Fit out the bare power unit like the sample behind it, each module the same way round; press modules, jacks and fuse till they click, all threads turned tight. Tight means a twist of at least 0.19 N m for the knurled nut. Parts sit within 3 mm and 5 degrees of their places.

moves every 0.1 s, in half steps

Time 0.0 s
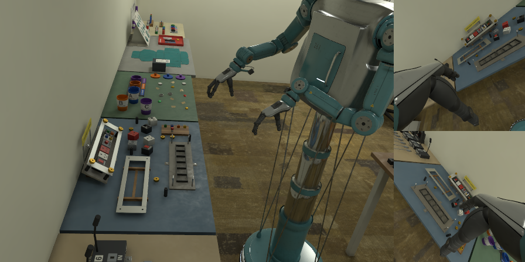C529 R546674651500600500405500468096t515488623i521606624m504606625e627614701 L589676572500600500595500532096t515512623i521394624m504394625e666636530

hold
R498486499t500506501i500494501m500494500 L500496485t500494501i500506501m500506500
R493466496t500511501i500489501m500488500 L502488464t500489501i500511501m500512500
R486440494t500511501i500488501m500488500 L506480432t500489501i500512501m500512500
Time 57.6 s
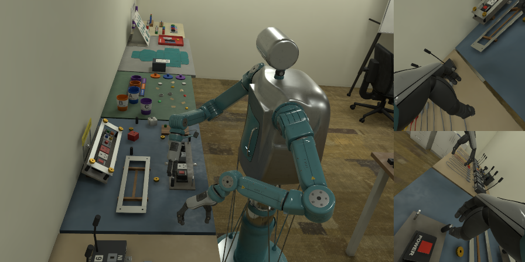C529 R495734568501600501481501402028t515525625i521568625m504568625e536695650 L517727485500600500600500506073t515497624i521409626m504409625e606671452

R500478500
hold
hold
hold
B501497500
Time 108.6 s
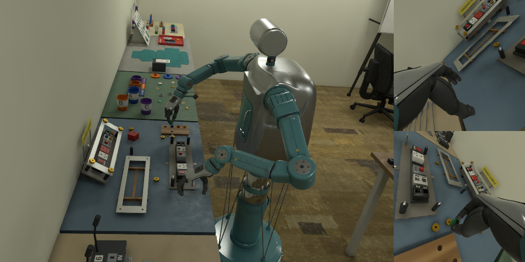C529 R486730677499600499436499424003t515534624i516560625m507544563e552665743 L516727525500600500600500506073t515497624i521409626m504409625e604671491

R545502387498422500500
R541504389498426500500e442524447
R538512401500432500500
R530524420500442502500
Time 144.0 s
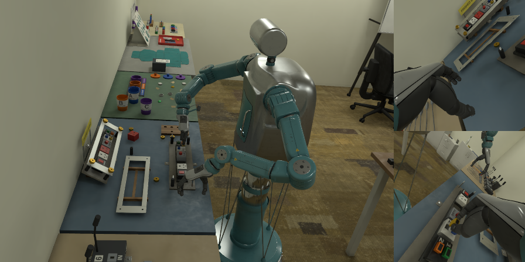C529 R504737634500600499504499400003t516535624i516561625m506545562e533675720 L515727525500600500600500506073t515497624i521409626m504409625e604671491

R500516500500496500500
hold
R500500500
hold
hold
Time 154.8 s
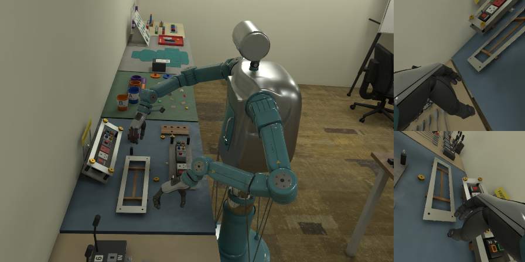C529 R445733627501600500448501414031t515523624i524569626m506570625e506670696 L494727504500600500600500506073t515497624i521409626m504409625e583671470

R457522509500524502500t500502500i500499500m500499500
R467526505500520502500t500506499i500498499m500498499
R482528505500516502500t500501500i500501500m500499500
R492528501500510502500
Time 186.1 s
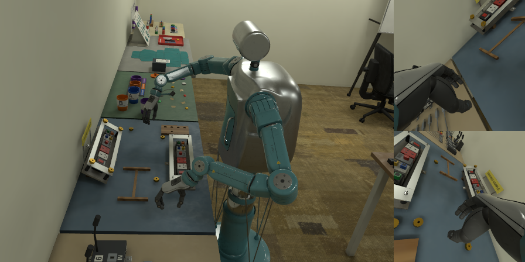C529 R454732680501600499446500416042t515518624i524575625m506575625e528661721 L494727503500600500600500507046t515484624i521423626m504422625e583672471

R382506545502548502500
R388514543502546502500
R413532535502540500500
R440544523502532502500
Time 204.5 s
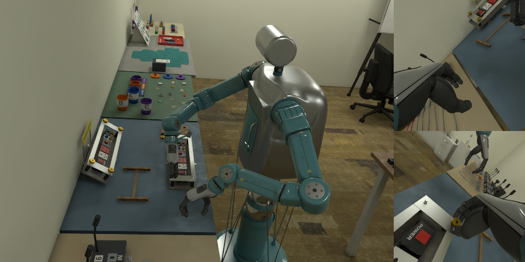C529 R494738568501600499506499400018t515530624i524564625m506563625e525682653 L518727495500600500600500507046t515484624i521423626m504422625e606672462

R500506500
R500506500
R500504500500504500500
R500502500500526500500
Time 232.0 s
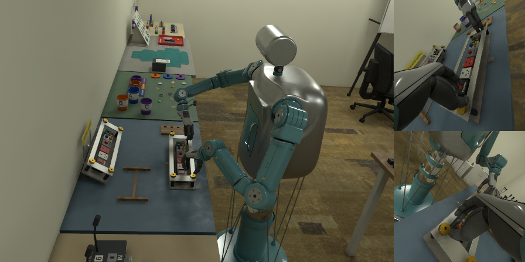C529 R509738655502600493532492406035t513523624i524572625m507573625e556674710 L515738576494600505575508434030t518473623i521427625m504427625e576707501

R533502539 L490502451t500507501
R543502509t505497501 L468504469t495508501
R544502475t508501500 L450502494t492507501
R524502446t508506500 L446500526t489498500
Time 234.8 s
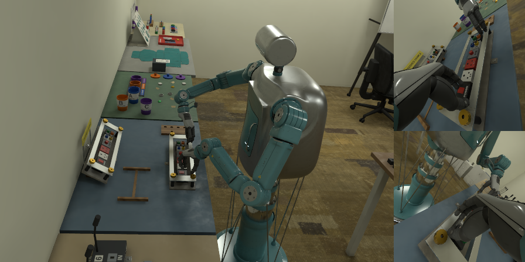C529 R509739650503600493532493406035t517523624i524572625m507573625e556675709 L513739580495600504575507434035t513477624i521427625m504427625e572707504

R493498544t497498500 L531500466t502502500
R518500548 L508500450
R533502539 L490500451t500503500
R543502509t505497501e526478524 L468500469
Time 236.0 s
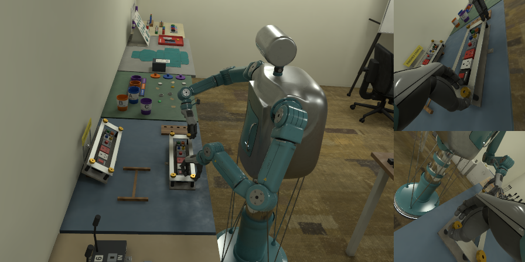C529 R511740661500600499532499405037t516521625i524572625m507573625e561671714 L516740569499600500575501434036t514479624i521427625m504427625e576704495

R484502501 L513502507
hold
hold
hold
hold
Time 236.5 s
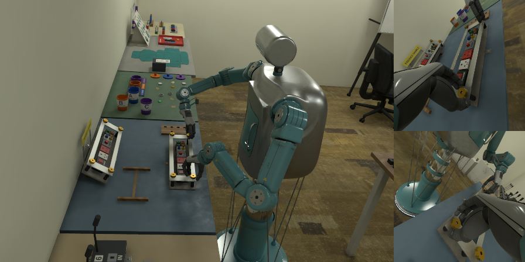C529 R511740661500600500532500405037t516521624i524572625m507573625e559671713 L517740570499600500575501434037t515479624i521427625m504427625e576705495

R502486500 L500486500
R498472500500502500500 L496472500500498500500
R482468499500514500500 L482468499500486500500
R464472497500526500500 L466472497500474498500
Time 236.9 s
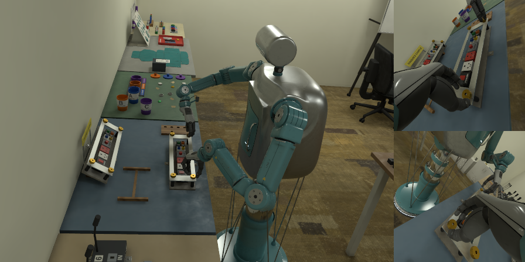C529 R509736661500600500528500404037t516521624i524572625m507573625e560670714 L515736569499600500578501437037t515479624i521427625m504427625e575705496

R444482496500538500500 L446482496500462498500
R432492495500544500500 L430490495498456500500
R432500495500544500500 L430498497498456500500
R438504495500540502500 L436504497500458502500
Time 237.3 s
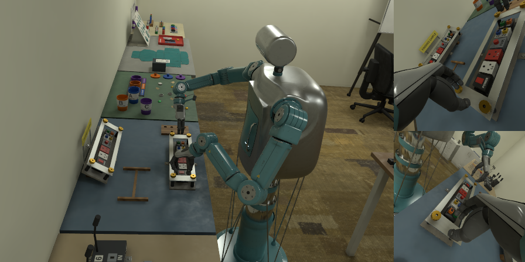C529 R497733660501600500500500400037t516521624i524572625m507573625e556671712 L502733569501600500593499462037t515479624i521427625m504427625e569707506

R448510496500534502500 L448512496500466502500
R460516497500526500500e485506489 L462516497500476502500
R478522498500514500500 L478522498500486500500e493500510
R492524499 L492524497
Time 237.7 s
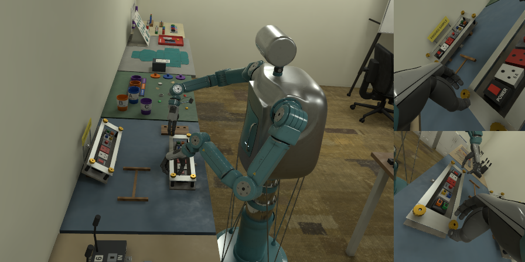C529 R488736660501600500481500402037t516521624i524572625m507573625e553673709 L494737568500600500598500481037t515479624i521427625m504427625e566708512

R500518500 L500520500
R502512500 L502512500
hold
L500502500
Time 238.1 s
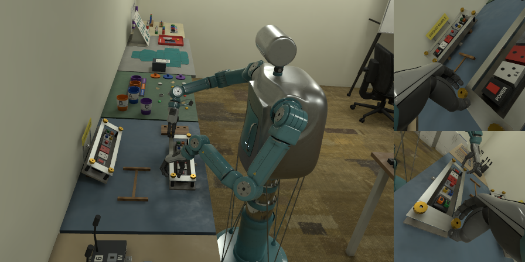C529 R488739660500600500481500402037t516521624i524572625m507573625e554674709 L494739568500600500598500481037t515479624i521427625m504427625e567708511

hold
hold
hold
R501496490492500501500 L490494495501500508500
R504490480486500503500 L481490492503500514500
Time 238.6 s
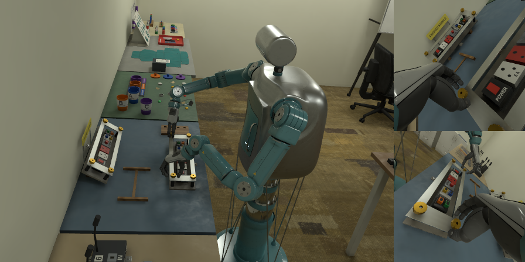C529 R488739659500600498481498402037t516521624i524572625m507573625e554674709 L493739568498600500598502481037t515479624i521427625m504427625e567708511

R511492465490500503500 L465492487503500512500
R510496451 L451496488
R490500441 L441498506500500502500t501494500
R466500445t498509499 L446500530t503488499
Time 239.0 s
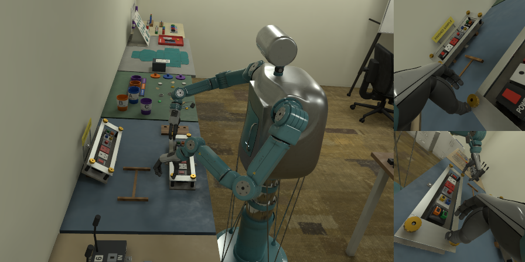C529 R490738650499600493481493402043t519515625i524572625m507573625e553676707 L485738566493600501598507481045t510487624i521427625m504427625e564706511

R447500486t495509499 L484500553t506488499
R450502528t497503500 L526500554t504495500
R481498545t499500500 L546498524t501500500
R515498541t500498500 L545500485t500503501
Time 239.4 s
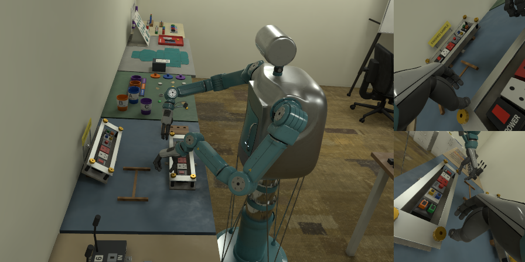C529 R481738652499600493481493402036t515522624i524572625m507573625e548677703 L486738575493600501598507481034t516477624i521427625m504427625e563707518

R540502531 L531502458t499503500
R547502516 L516500453
R543502487t505498501 L487500457t495503500
R525500458t508501501 L460502471t493501500
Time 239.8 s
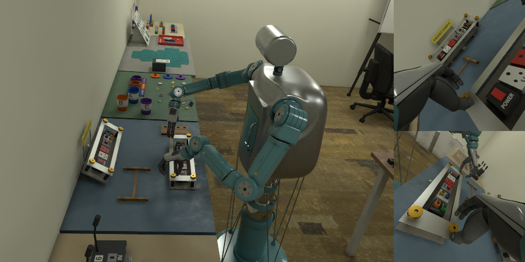C529 R489738656498600494481493402043t510515624i524572625m507573625e555675709 L490738568493600502598507481043t522485625i521427625m504427625e567708511

R494502441t508506500 L440502497t492495500
R466502443t504511499e462512467 L440500524t493486499
R447500482t499511499 L476496550t500481499
R448500526t497504499 L522498558t504487499
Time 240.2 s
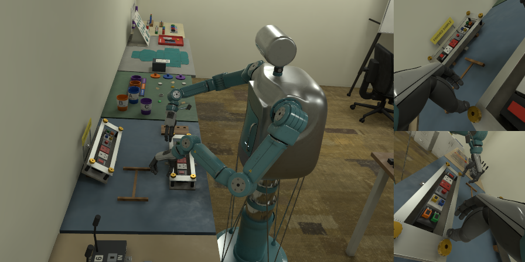C529 R484738648499600494481493402037t519521624i524572625m507573625e549677704 L482738571493600501598507481038t511481624i521427625m504427625e561706516

R480498545t497500500 L546500526t503497500e520512502
R515498541t497498500 L543500485t503502501
R540502529 L531502458
R549502516 L516502451
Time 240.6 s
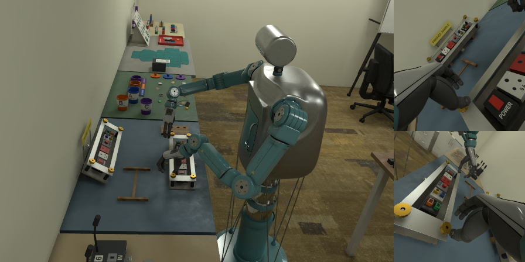C529 R484738656498600493481493402035t511523624i524572625m507573625e552676706 L490738572493600502598508481033t519476624i521427625m504427625e566708513

R543502487t505497501 L487502457t495505500
R525500456t508501501 L458500469t493503500
R495502439t507505500 L440500495t492496499
R466502443t503510500 L440500524t493486499
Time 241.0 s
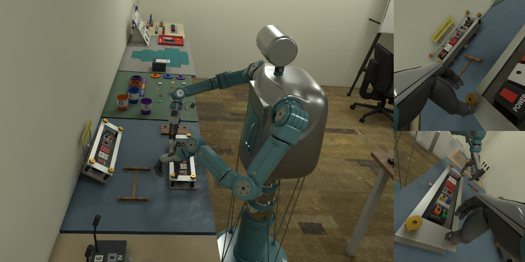C529 R490738650499600494481494402045t520513625i524572625m507573625e554676707 L486739566494600501598506481053t512495624i521427625m504427625e564706511

R447500484t498510499 L476498552t500482499
R450500526t497504499 L522498558t504487499
R481498543t497500500 L546498524t503496500
R515500539 L543500485t503501501
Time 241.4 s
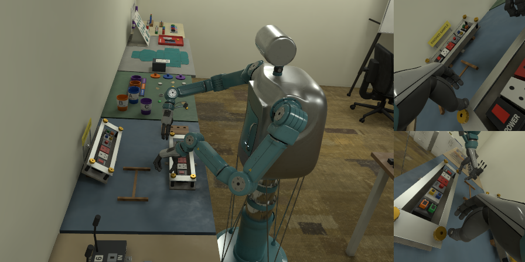C529 R481738652499600493481493402036t517522624i524572625m507573625e548677703 L487738575493600501598507481034t513476623i521427625m504427625e563707517

R538500531 L531502460
R549502518 L516502453t500504501
R543502487t505497500e522488522 L487502457t496505500e496490468
R525500456t508500500 L458500469t493503500
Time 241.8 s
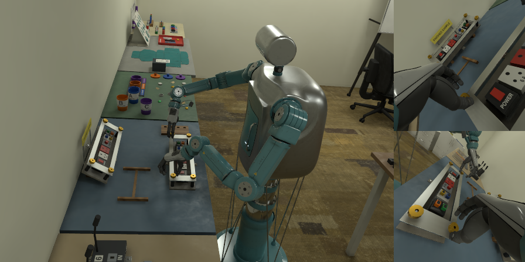C529 R489738657498600494481493402042t511515625i524572625m507573625e555675709 L491738569493600502598507481042t522484625i521427625m504427625e567708511

R495502439t507505500 L440500493t493497499
R468502443t503510499 L440500524t493487499
R447500484t498511499 L474498550t498482499
R448500526t497504499 L519498560t504484499
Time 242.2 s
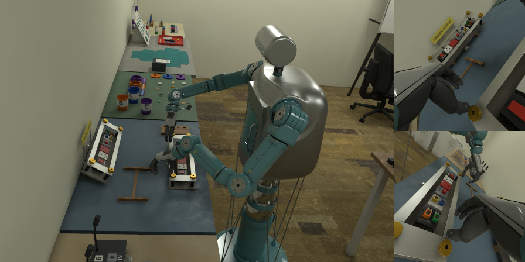C529 R484739648499600494481494402037t518521624i524572625m507573625e549677703 L482739571493600501598507480040t511482624i521427625m504427625e561706515

R481498543t497500500 L544498525t503492500
R515498539 L545500485t503499501
R540502529 L531502458t503503501
R547502518 L516502453t500506501
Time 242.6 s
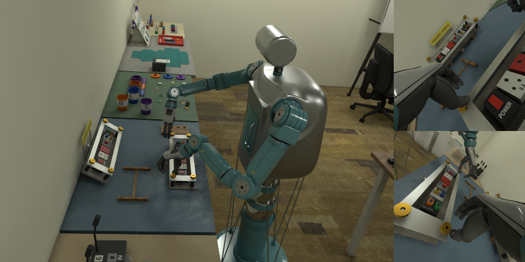C529 R484738656498600493481493402036t511522624i524572625m507573625e552676706 L490738572493600502598508481031t519473624i521427625m504427625e566708514

R543502487t505498501 L487502457t495508501
R525500456t508501501 L458502467t493507500
R497502440t507505500 L440502493t492499500
R468502443t504510499 L440500524t492488499
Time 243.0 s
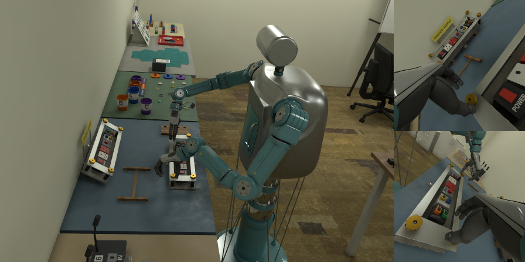C529 R490739651499600494481494402045t519513625i524572625m507573625e554676707 L486739566494600501598506481056t514498624i521427625m504427625e564707512

R447500482t498510499 L474496550t496483499
R448502524t497504500 L519498560t504482499
R480500545t497500500 L546498532t506489499e520510504
R517498541 L545498487t505495500
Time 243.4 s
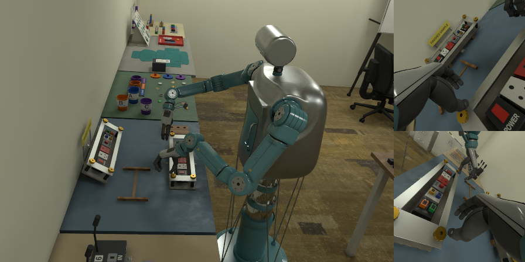C529 R481739652499600493481493402036t517522624i524572625m507573625e548678702 L487739575493600501598507480035t511477623i521427625m504427625e563707517

R538500529 L531500458t504501501
R547502516t501498500e535482535 L516502451t501506502
R543502489t505497501 L487504457t495510502
R527500458t508500501 L460506467t492512502
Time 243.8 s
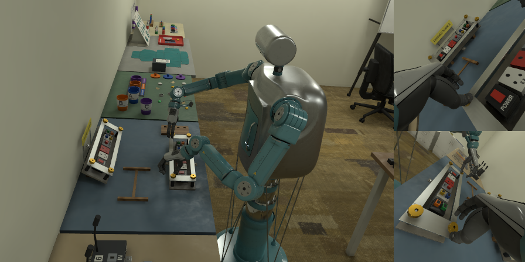C529 R489739657498600494481493402042t511516624i524572625m507573625e555675708 L490738569493600503598508480033t527475624i521427625m504427625e567707511

R497502440t507504500 L443508488t490510501
R468502441t504510499 L443512510t485504501
R446500478t499511499 L476512530t482496500
R444498522t496507499 L517508539t482493500
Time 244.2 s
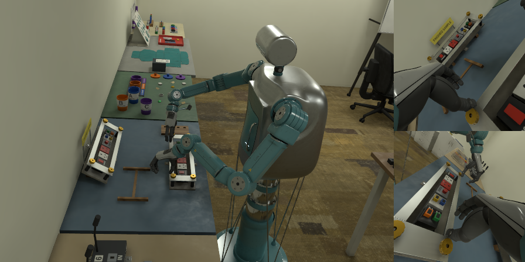C529 R484739648499600494481493402037t519521624i524572625m507573625e550678703 L482739572494600501598506482044t520486625i521427625m504427625e561706516

R479498542t497501500 L544502521t485494498
R517500543t497498500 L545498487t493495499
R540500529 L531500460t500497500
R549500514 L514502447t500502500
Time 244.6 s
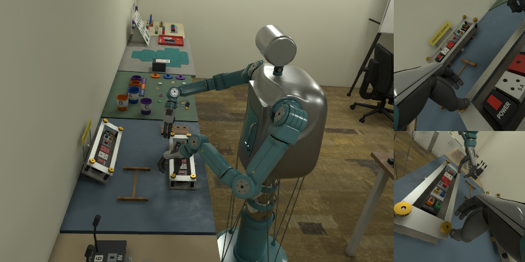C529 R484739656498600493481493402035t511523624i524572625m507573625e552676706 L490739572493600502598508481035t516478624i521427625m504427625e567708514

R543502485t504497501 L486502453
R525502458t508501501 L456500469t493499500
R494502441t507506500 L440500499t494493499
R468502443t504511499 L442498528t498488499
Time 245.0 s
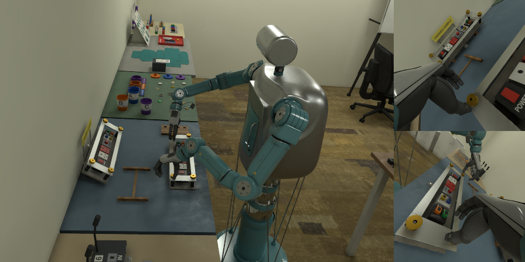C529 R490739651499600494481494402045t519513625i524572625m507573625e554677707 L485739566493600501598507481045t509487624i521427625m504427625e564706512

R447500482t498511499 L480498553t503488499e473496536
R448500524t497505499 L522498554t504494500
R481498543t497500500 L544498523t504500500
R517498541e518484523 L545500485t503502501
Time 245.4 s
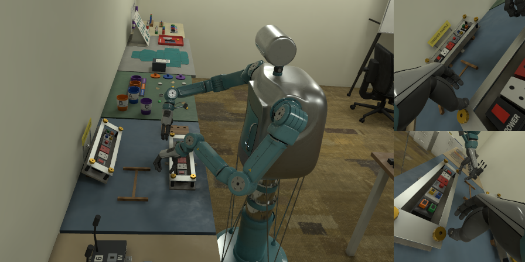C529 R481739652499600493481493402035t517522624i524572625m507573625e548678702 L487739575493600501598507481034t513477624i521427625m504427625e563707517

R540502531e533482537 L531500458
R547502516 L516502451t499503501
R543504485t505497501 L485502457t495504500
R531500458t508501501 L460500467t493501500
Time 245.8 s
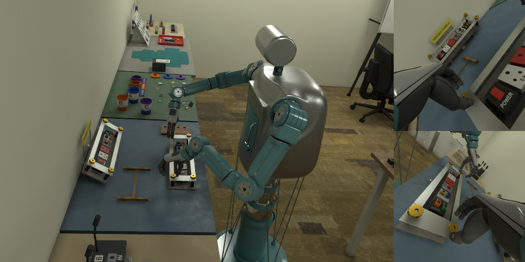C529 R489739656498600494481494402043t510515624i524572625m507573625e555675708 L491739568493600502598507481043t521485625i521427625m504427625e567708510

R522500454t508506500 L454500472t493495499
R516500469t505511499 L466500475t493486499
R513502509t501507499 L505500484t498486499
R509502541t498502500 L541500493500500500500t500496500
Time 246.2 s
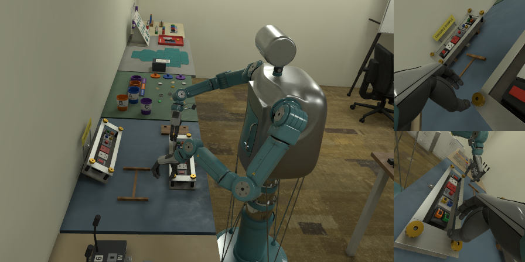C529 R492739651498600494481493402037t518521624i524572625m507573625e556675709 L486739563493600501598507481037t512479624i521427625m504427625e565706508

R486504549506500498500t498500500 L549502516498500494500t502500500
R465506539514500497500t498499500 L537508535497500486500t503502500
R468506520 L520506530
R487502507 L507502513
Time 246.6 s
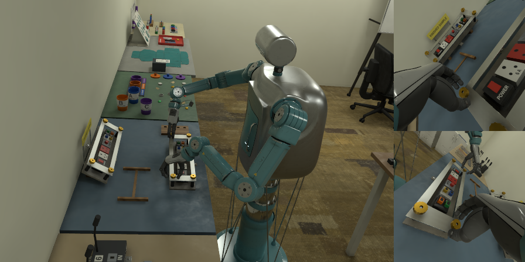C529 R488740660500600499481499402037t516521624i524572625m507573625e554675708 L494740568499600500598501481037t515479624i521427625m504427625e567708511

R500500500502500500500
hold
L498502500500500498500
hold
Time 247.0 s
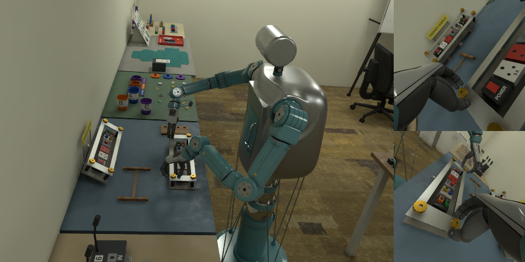C529 R488740660500600500481500402037t516521624i524572625m507573625e554675708 L494740568500600500598500481037t515479624i521427625m504427625e567708511

hold
R502498500t499504500i499495500m500495500 L500498498t500495500i500505500m500505500
hold
Rt500504500i500495500m500495500 L498500500i500505500m500505500
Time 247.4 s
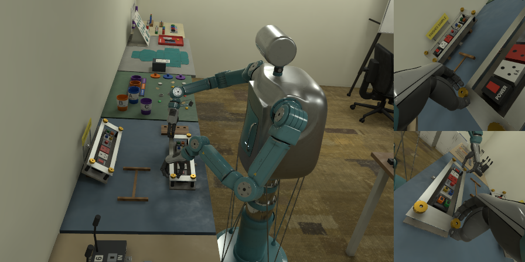C529 R488740660500600500481500402030t515524624i524568625m507569625e554675708 L494740568500600500598500481029t515475624i521431625m504431625e567708511

R500502500t500504500i500495500m500495500 L498502500t500496500i500505500m500505500
Rt500504500i500495500m500495500 L500502500t500496500i500505500m500505500
Rt500504500i500495500m500495500 Lt500501500i500505500m500505500
Rt500504500i500495500m500495500 Li500505500m500505500
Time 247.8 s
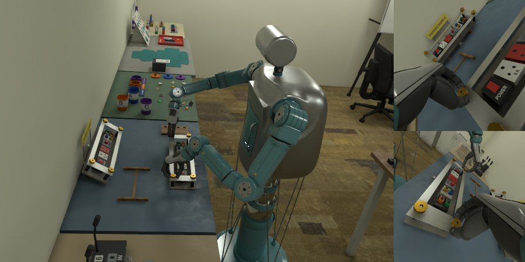C529 R488740660500600500481500402021t515527624i524563626m507564625e554675708 L494740568500600500598500481022t515474624i521437626m504437625e567708511

Rt500499500i500495500m500495500 Li500505500m500505500
Rt500501500i500499500m500499500 Li499500500m500505500
Rt501513497i499495498m499495498 Lm500505500
Rt502525492i498490496m499491495 Lt500493499i499506498m500502499
R500500502500502500500t503531487i497486494m499487493 L500500500500502500500t501482496i500514496m500505497
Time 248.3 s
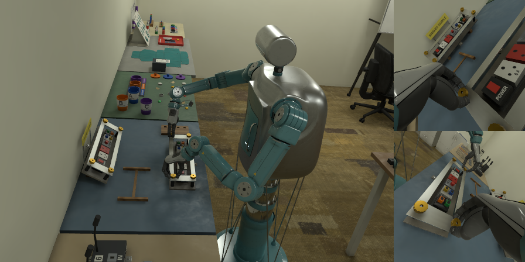C529 R488740660500600500481500402017t515529624i524561625m506561625e554675708 L494740568500600500598500481019t515474624i521438625m504441626e567708511

R500500500500514500500t503529488 L502500500500514500500t503472491i499520493m500508495
R498498498500526500500t503529489i497484495m500486494 L502500500500526500500m500509496
R498498498500532500500i498484494 L500500500500532500500i499519492m501509496
R498498500500532500500 L500500500500532500500t502472490i500522491m501510496
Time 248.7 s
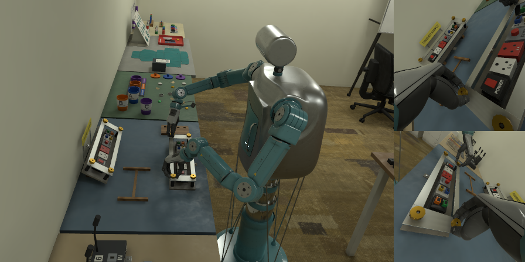C529 R488740660500600500463500407016t513529624i524560625m507562625e556674710 L494740568500600500593500463016t516472624i521439626m504442625e566706507

R498498500500532500500 L500500500500532500500
R498500500500534500500t507530488i497487495 L500500500500534498500t502471489
R498500500500534502500 L500500500500534498500
R498500502500534502500 L500500498500532500500
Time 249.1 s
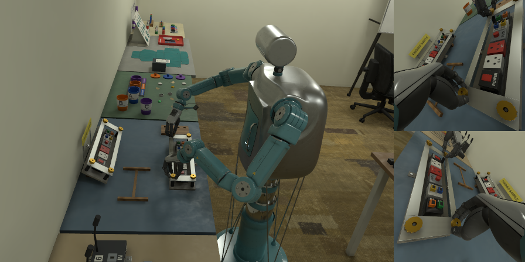C529 R488740660500600500442500418016t512529624i525559625m507562625e560672713 L494740568500600500582500442015t514472624i525442625m504441625e563703502

R500500502500534500500 L500500498500532500500
R500500502500534500500 L500500498500534500500
R498500502500534500500 L500500500500534500500
R498500500500532500500t509530488m498485493e506494504 L500500500500530500500t505471489i494520491m501511495
